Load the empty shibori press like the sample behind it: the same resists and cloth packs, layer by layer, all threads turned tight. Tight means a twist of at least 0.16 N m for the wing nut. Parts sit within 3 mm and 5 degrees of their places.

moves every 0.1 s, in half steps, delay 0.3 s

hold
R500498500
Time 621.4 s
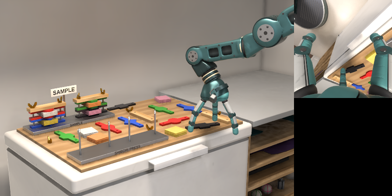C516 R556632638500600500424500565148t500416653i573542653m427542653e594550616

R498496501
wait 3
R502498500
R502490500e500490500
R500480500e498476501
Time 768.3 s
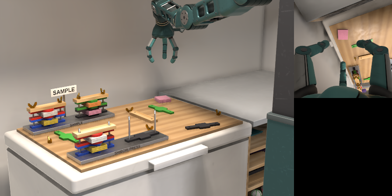C516 R517600763500600500484500401082t500451652i543525652m457525653e543547687

R500520500e500520500
R500536500e500534500
R500546500e500540500
R500550502e500540500
R500548500e500542500
R500540500e500542500
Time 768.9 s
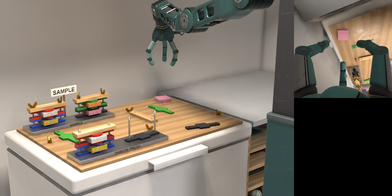C516 R517604763500600500484500401082t500451652i543525652m457525653e543551686

R500538500e500542500
R500542500e500542500
R500542500e500542500
R500540500e500542500
R500542500e500542500
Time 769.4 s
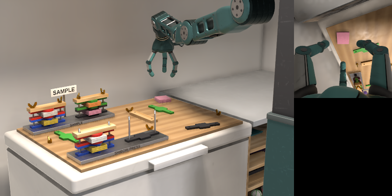C516 R517616763500600500484500401082t500451652i543525652m457525653e543561686

R500540500e500542500
R500540500e500542500
R500542500e500544500
R500542500e500544500
R500536500e500544500
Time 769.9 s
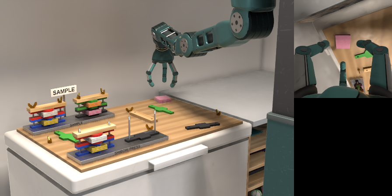C516 R517628763500600500484500401082t500451652i543525652m457525653e543575687

R500522500e500534500
hold
hold
hold
hold
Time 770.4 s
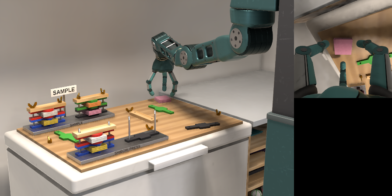C516 R517637763500600500484500401082t500451652i543525652m457525653e543584687

hold
R500504500t500503500i497498500m503498500
R498506500i496497499m504497499
R499510498t500509499i489494498m511494498
R498510500t500502500i497498500m503498500
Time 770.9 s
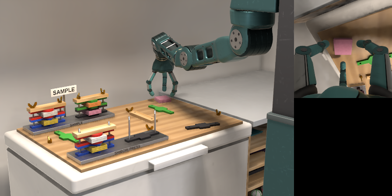C516 R517637763500600500484500401081t500451652i542524652m458524653e543584687

R500512500498500500500i502501501m498501501
R500510500t500497501
R500512500
R500514500
R500512500
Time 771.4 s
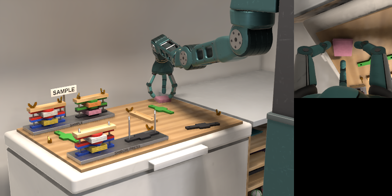C516 R517639763500600500484500401071t500455652i538522652m462522652e543583687

R500512500
R500512500
R500512498
R500506500
hold
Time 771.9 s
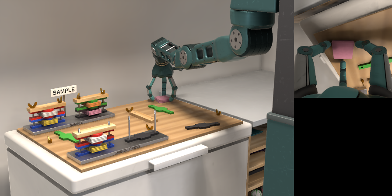C516 R517643763500600499484499401075t500454653i540523653m460523653e543583687

hold
hold
R500502500t500505495i496497495m505497495
R500504500t500509490i491495487m509495487
R500506500502498500500t500511489i492495491m508496491
R500506500t500508499i495497502m504498502
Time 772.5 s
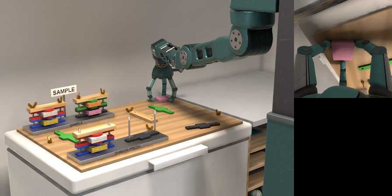C516 R517644763500600500484500401075t500454652i539523652m461523653e543583687

R500504498500500500500t500510503i488493503m508495504
R500500500t500514502i479488498m516491499
Rt500514498i478487494m517491495
Rt500515496
hold
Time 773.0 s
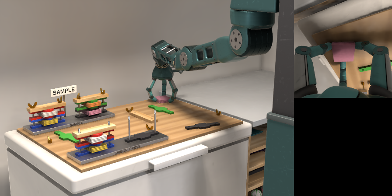C516 R517644763500600500485500401061t500461649i536521649m469518648e543584686

hold
R502502500
R502492500e502488500
R500478500e502472500
R500462500e502460500
R500450498m516492494e500456500
R500440498e502454500
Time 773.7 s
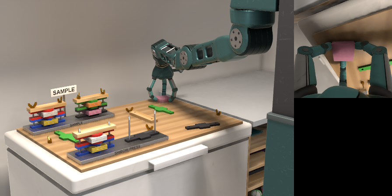C516 R517642763500600500485500401059t500461649i535520649m470517648e543581687

R500444500m516492493e500454500
R500452500m516492493e500454500
R500454500m517492493e500454500
R500454500m516492493e500454500
R500454500m516492493e500454500
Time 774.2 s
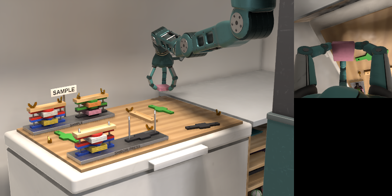C516 R517630763500600500485500401059t500461650i535520649m471517648e543572686

R500456500m517492493e500454500
R500454500i480487494m517492493e500454500
R500454500t500514496i480487494m517492493e500454500
R500456500i480487493m517493493e500456500
R500460500i480486493m517493493e500458500
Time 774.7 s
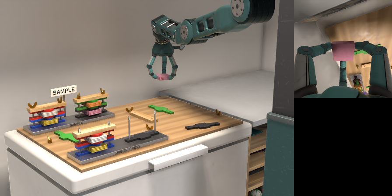C516 R517616763500600500485500401059t500461650i535520650m471517648e543557686

R500470500i480486493m517493493e500458500
R500484500i480486494m517493493e500470500
Ri480486493m517493492
Ri480486493m518493492
Ri480486493m518493492
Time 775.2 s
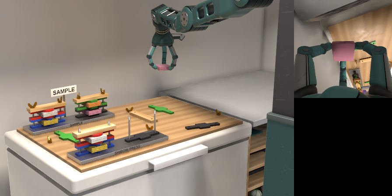C516 R517608763500600500485500401059t500461650i535520650m471517648e543546687

Ri480486493m517493493
Ri480486493m517493493
R500498498i480486493m518493493
R500498498500502502500i480486493m518493493
R500502492498508501500t500514497i480486493m517493493
R499502487496514501500i480485493m517493493
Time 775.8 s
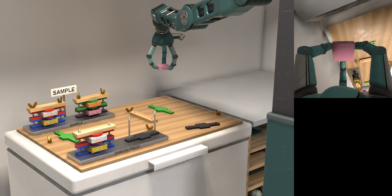C516 R517608763500600500485500401059t500461650i535520650m471517647e543547687

R495506476496526501500i480485493m517493493
R496506466496538501500i480485493m517493493
R494508455495552503500i480485493m517493493
R493506453499564504500i480485493m517493493
R488506454504574507500i480485493m517493493
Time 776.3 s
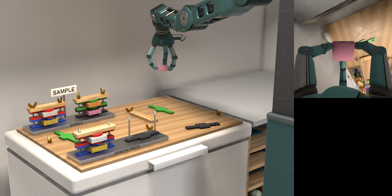C516 R516609760498600498471497404059t500461650i535520650m471517647e542549685

R485506457510580509500i480485493m517493493
R483504461516580512500i480485493m517493493
R476502463519578515500i480485493m517493494
R471502466520576519500i480485493m517493494
R468500470522574522500i480485493m516493494
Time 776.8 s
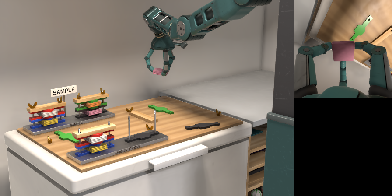C516 R514610749492600503425496434059t500461650i535520650m471517647e539556680

R460500476524566528500i480484493m517493494
R451498482525560535500i480484493m516493494
R440496484523554540500i480484493m516493494
R432492482522550546500i480484493m516493494
R428492473517548551500i480484492m516493493
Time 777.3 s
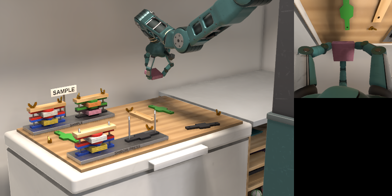C516 R506610742484594530401486494059t500461650i535520650m471517648e536566671

R427492462510546554500i480484492m516493493
R429494452501546556500i480484492m516493494
R432494441493544556500i480484492m516494494
R439496430483544554500i480484492m516494494
R445498419475542552500i480484492m516494494
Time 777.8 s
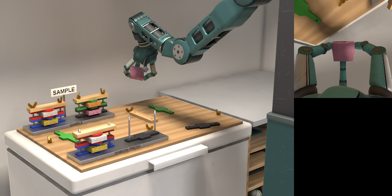C516 R488608736468577556422445531059t500461650i535520650m471517648e535573662

R453498411470542548500i480484492m516494494
R461500404465540543500i480484492m516494494
R471502398461540536500i480484492m516494494
R480502394456540529500i480483492m516494494
R492504395454540522500i480483492m516494494
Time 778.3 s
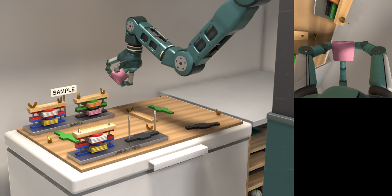C516 R472607716458568560473428563059t500461650i535520650m471517648e536581652

R504506396455538516500i480483492m516494494
R516506399456540510500i480483492m516494494
R523504405458544504500i480483492m516494494
R526502409458546502500i480483492m516494494
R528502416461550501500i480483492m516494494
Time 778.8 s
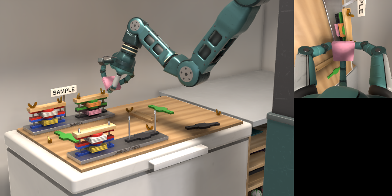C516 R468609686461580545520459589059t500461650i535520650m471517648e540589641

R535502424464554498500i480483492m516494494
R540502427466556496500i480483492m516494494
R547502431468560495500i480483492m515494494
R551502434469562493500i480483492m515494494
R551500440469562491500i480483492m515494494
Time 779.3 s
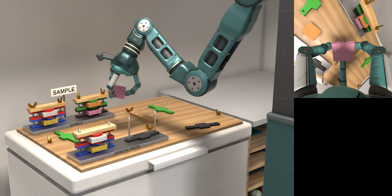C516 R475609665475592530555488582059t500461650i535520650m471517648e544593635

R550500446471560491500i480483492m516494494
R544508453475556492500i480483492m516494494
R536522459479548493500i480482492m515494494
R528548468485538494500i480482492m515494494
R520576478489526495500i480482492m515494494
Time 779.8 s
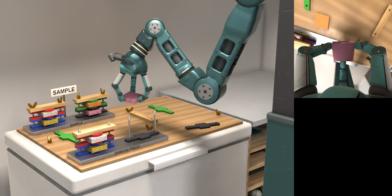C516 R490610646494599510592501538059t500461650i535520650m471517648e553599626

R513590487495516497500i480482492m515494494
R506588493498508500500i480482492m515494494
R503568497i480482492m515494494
R500540500i480482492m515494494
R500516500i480482492m515494494
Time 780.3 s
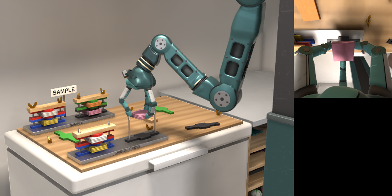C516 R496627640500600500599500512059t500461650i535520650m471517648e567602619

Ri480482492m515494494
R500500500i480482492m515494494
Ri480482492m515494494
Ri480482492m515494494
Ri480482492m515494494
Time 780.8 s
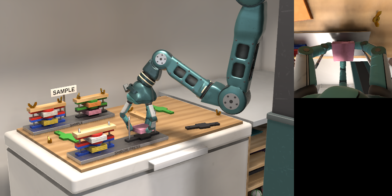C516 R496634639500600500599500512059t500461650i535520650m471517648e569603618

Ri480482492m515494494
Ri480482492m515494494
Ri480482492m515494494
Ri480482492m515494494
R500504502i480482492m515494494
R501512502i480482492m515494494
R501518502498502501500i480482492m515494494
R500518502i480482492m515494494
R500514500500500500500i480482492m515494494
R500510500i480482492m515494494
R500506500i480482492m515494494
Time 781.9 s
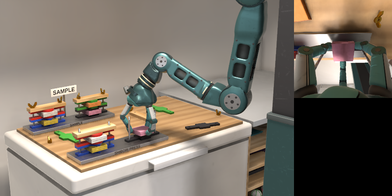C516 R496637640499600499599501511059t500461650i535520650m471517648e570603618

Ri481482492m515494494
Rt501515496i481482493m515494495
Ri480482492m515494494
Ri481482492m515494494
Rt500507498i490491497m508497497
Rt500499500i500500501m501500500
Rt500499502i501500502m499500502
Rt500499502i501501502m499501503
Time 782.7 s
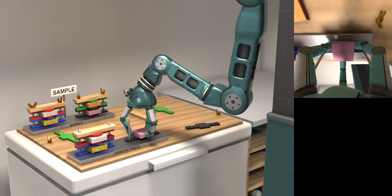C516 R496638640499600500599501512059t500461650i535520650m470517648e571603618

Rt500499502i501501501m499501504
Rt500498501i502501501m498501503
Rt500492500i506503500m492504502
Rt500492500m491505501
Rt500494500m491505500
